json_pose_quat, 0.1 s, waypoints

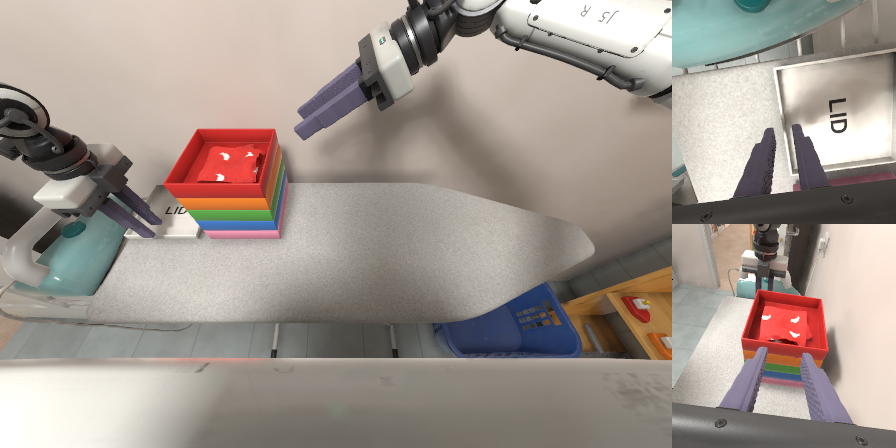R 498 51 1134, 0 82 -58, 100 0 0, 44. L 419 407 938, 0 -3 -100, 100 0 0, 23. Base. Head 0 55. Camera 142 0 1341, 57 0 -82, 0 -100 0
{"right": {"position": [0.498, 0.051, 1.134], "rotation": [0.324, -0.629, -0.628, -0.325], "gripper": 0.044}, "left": {"position": [0.419, 0.407, 0.938], "rotation": [0.011, 0.707, 0.708, -0.011], "gripper": 0.023}, "base": [0.000, 0.000, 0.000], "head": [0.001, 0.959]}

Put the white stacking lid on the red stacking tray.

{"right": {"position": [0.498, 0.051, 1.135], "rotation": [0.321, -0.630, -0.629, -0.322]}, "left": {"position": [0.419, 0.407, 0.922], "rotation": [0.008, 0.707, 0.708, -0.008]}, "head": [-0.001, 0.958]}
